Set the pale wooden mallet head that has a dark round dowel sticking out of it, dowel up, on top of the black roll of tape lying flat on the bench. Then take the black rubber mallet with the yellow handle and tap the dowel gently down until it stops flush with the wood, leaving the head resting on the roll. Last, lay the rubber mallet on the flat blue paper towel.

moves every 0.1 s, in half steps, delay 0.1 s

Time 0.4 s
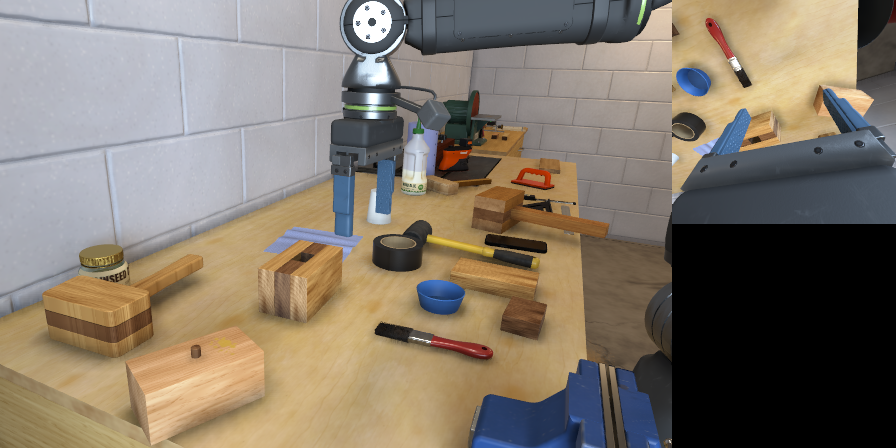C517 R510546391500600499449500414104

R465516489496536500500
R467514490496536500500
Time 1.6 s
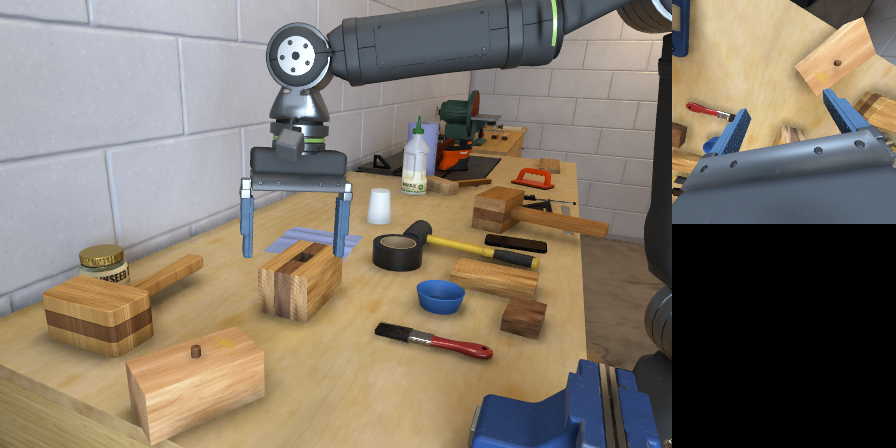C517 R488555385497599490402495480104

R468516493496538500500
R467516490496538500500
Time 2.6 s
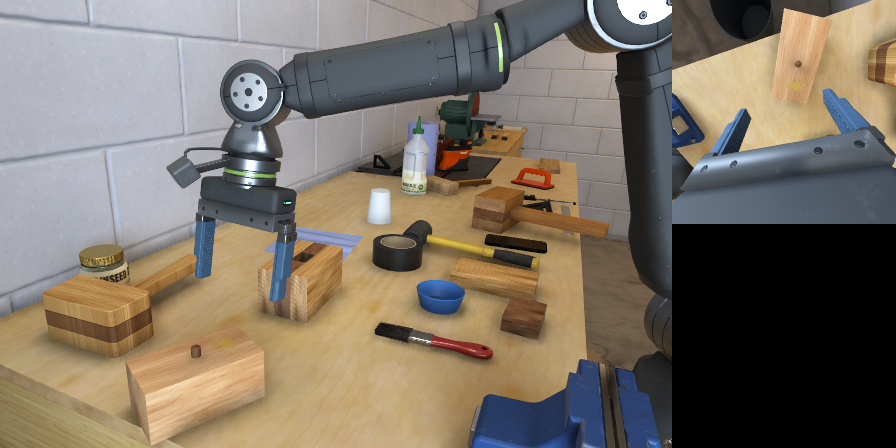C517 R471565381489599487412497547104

R472526493496538500500
R475528492496538500500
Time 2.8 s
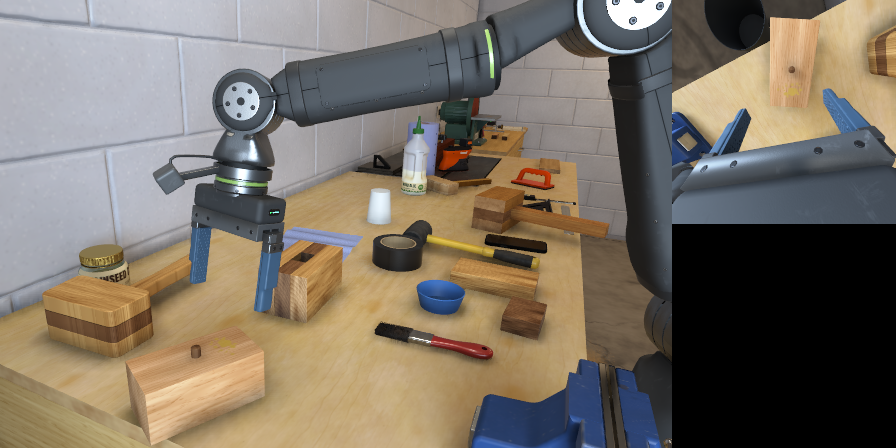C517 R468568380487598487419498559104

R473532491496536500500
R473540491496532500500
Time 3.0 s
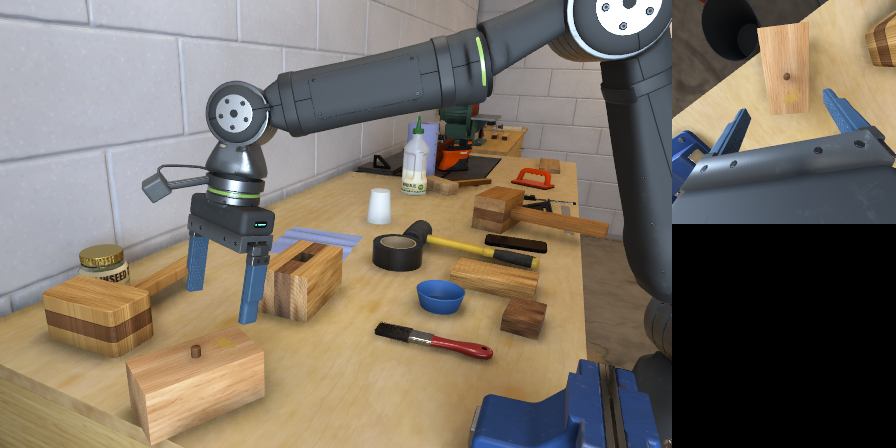C517 R466571379486598487429499570104

R476544490497522501500
R482542491
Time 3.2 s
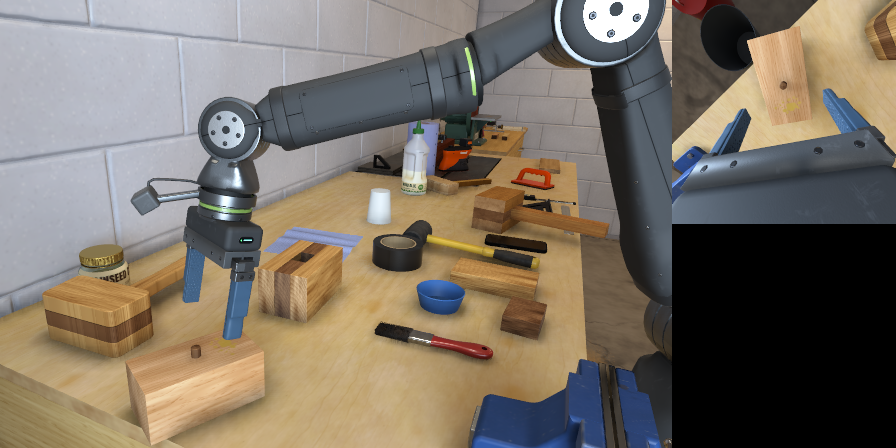C517 R463575378484598487437500578104

R489530495
hold
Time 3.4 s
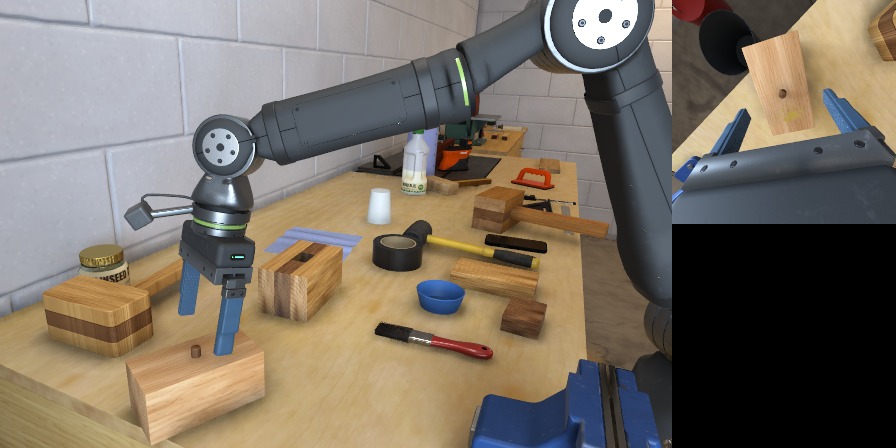C517 R461580377484598487439500579104

hold
hold
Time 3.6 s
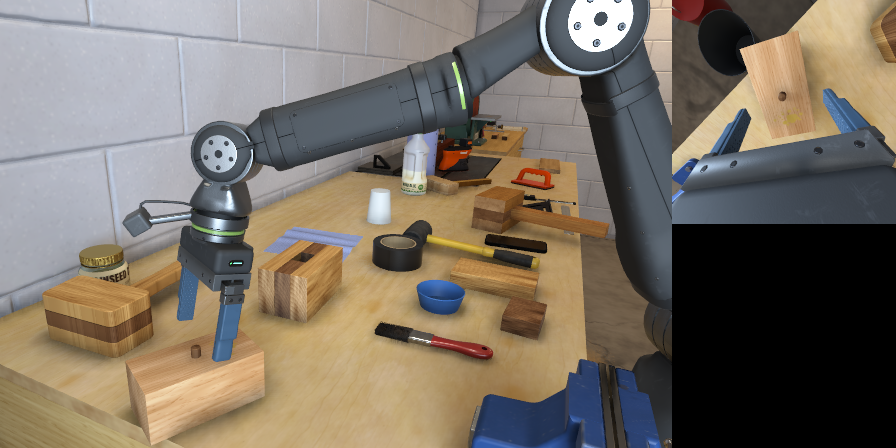C517 R461580377484598487438500579104

hold
R495530497
R490558493
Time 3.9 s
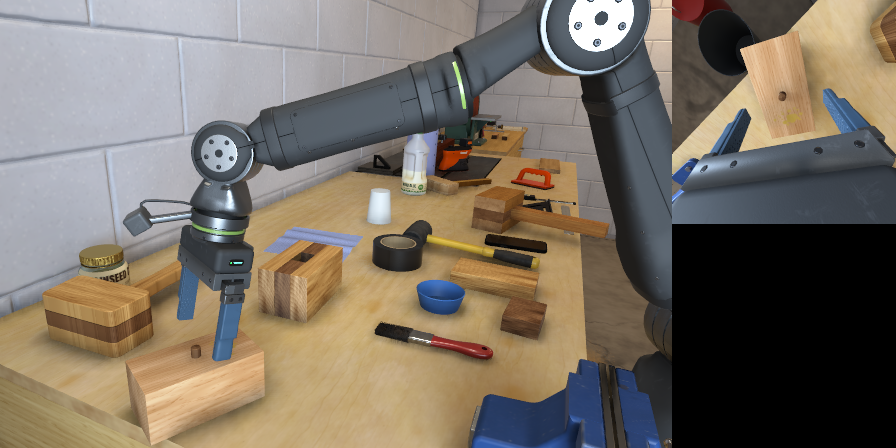C517 R460582377483598487438500579104

R489570490
R491562491500500500485
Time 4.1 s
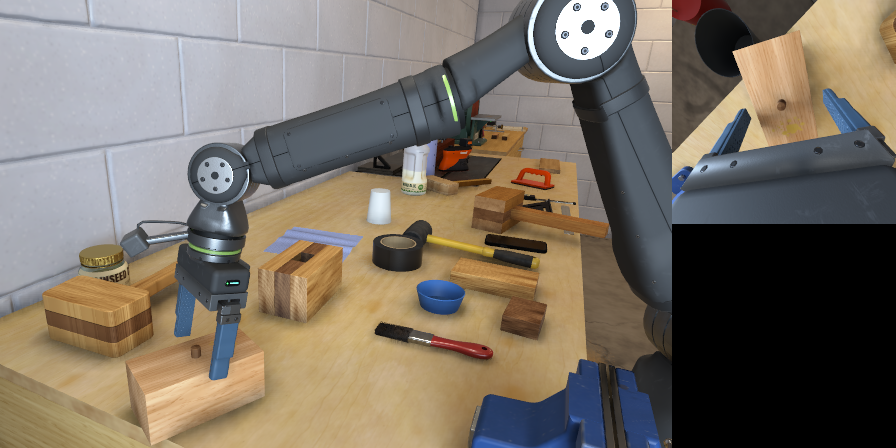C517 R459588377484598487438500579104

R491552491
R495538493
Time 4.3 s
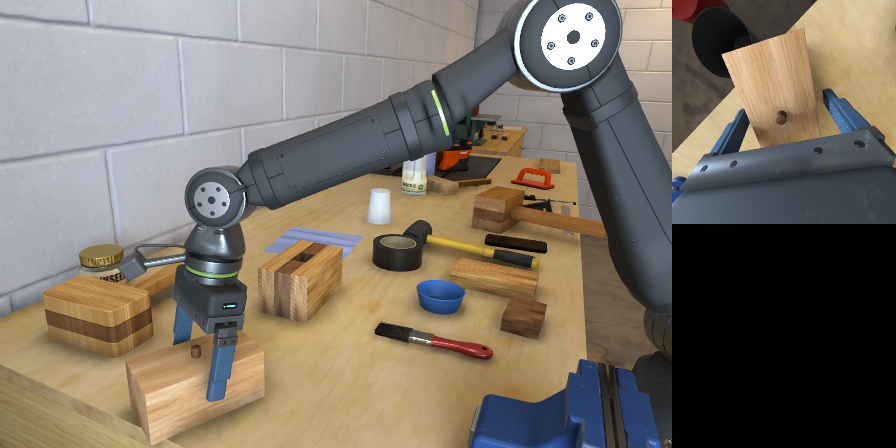C517 R458595376484598487438500579104

R497522496
hold
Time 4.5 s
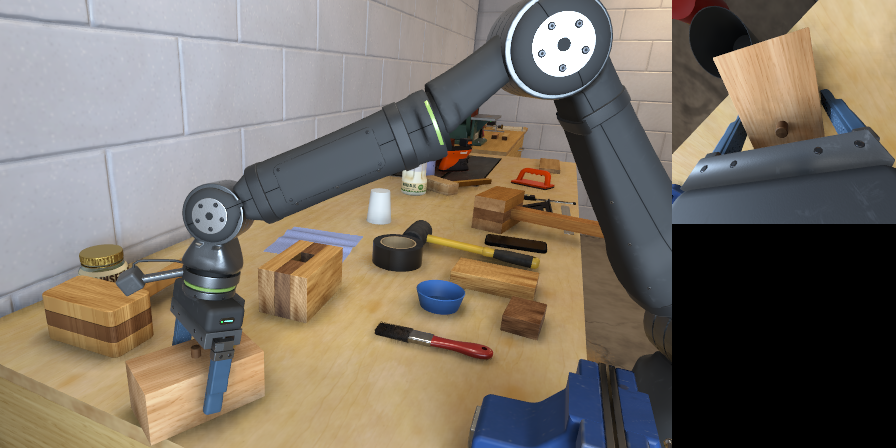C517 R458598375484598487438500579089

hold
R500498500500500500460
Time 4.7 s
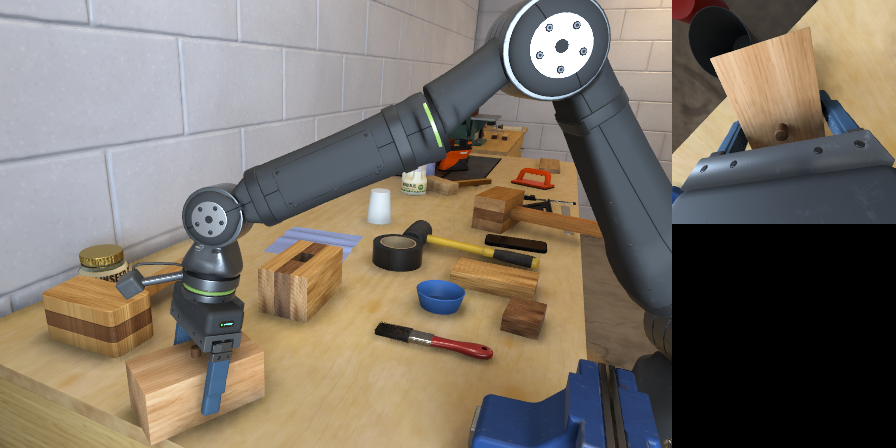C517 R458599375484598487438500579089

R500500500500500500460
R500500500500500500490
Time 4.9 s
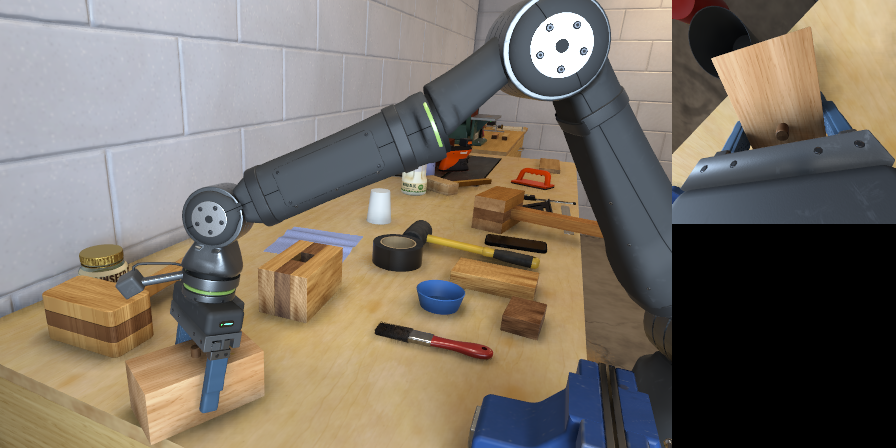C517 R458599375484598487438500579080

R500500500500500500490
R500500500500500500490
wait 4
R509472504
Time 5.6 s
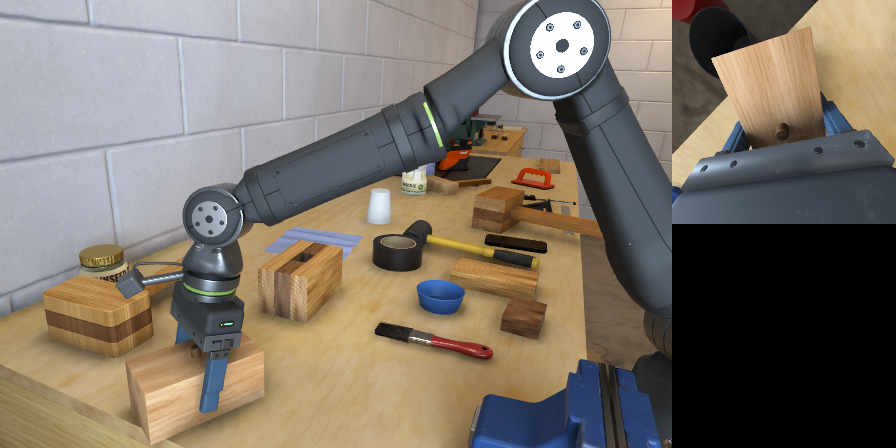C517 R458599375484598487439500579080

R519444512
R529416519
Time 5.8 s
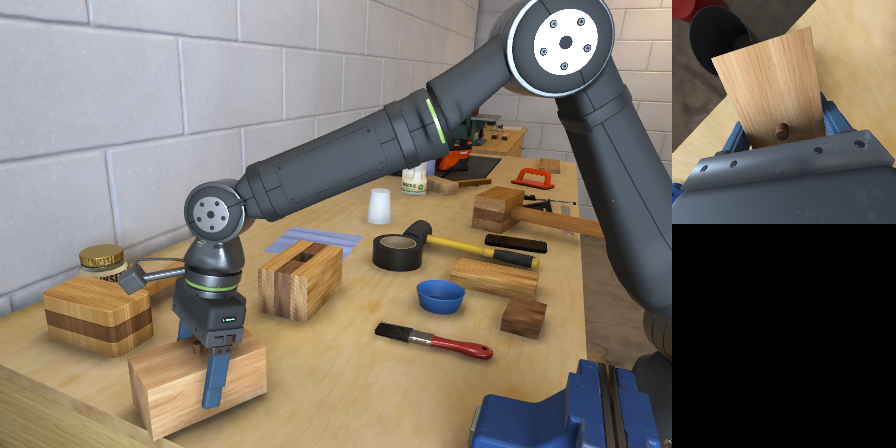C517 R459595376484598487438500579080

R534404526
R541402538500502500500
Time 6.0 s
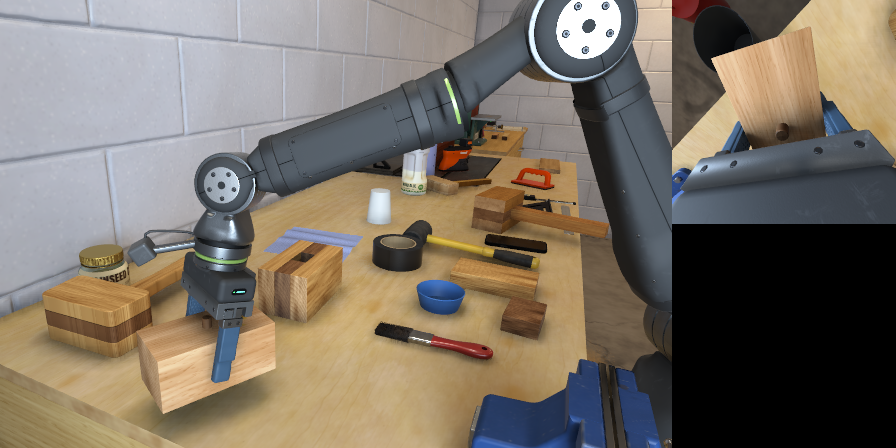C517 R463587378484598487438500579080

R546414552500506500500
R553434569500514500500
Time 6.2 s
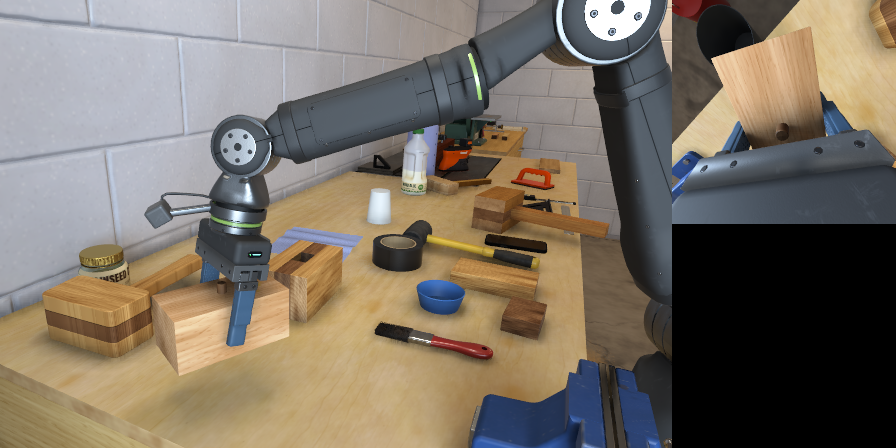C517 R467577382484598487439500579080

R554458580500520500500
R554478589500524500500
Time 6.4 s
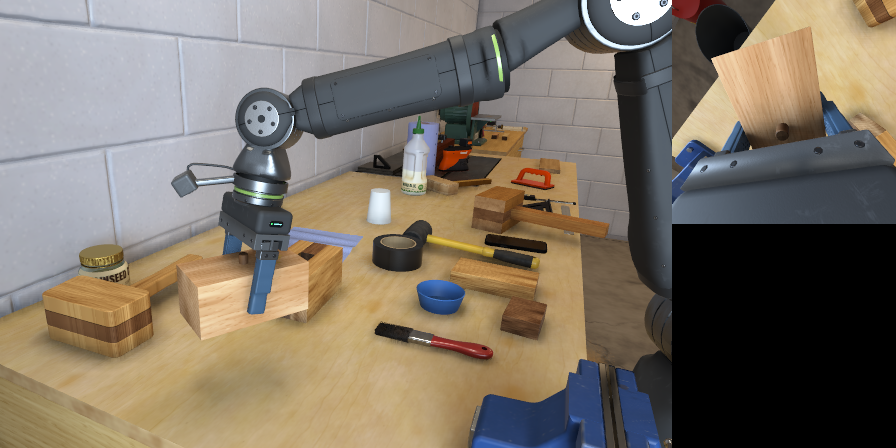C517 R474570392482598489446500584080

R552490593500526500500
R555496596500528500500
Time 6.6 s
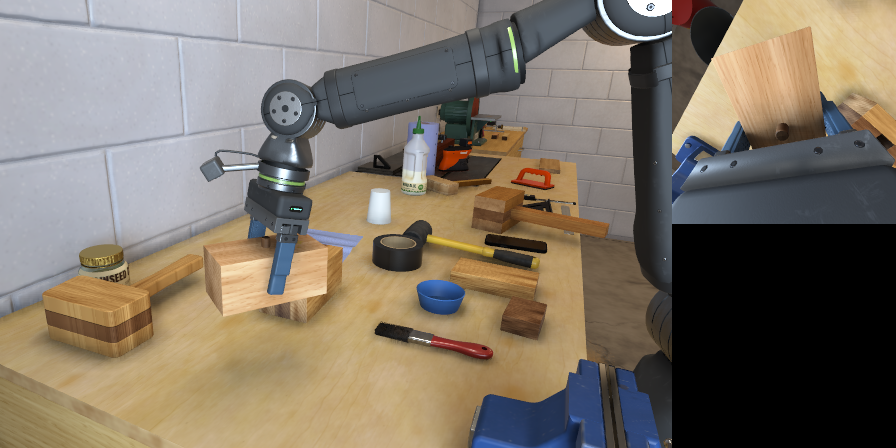C517 R479569399482598490452500588080

R555496596500528500500
R554496598501528498500
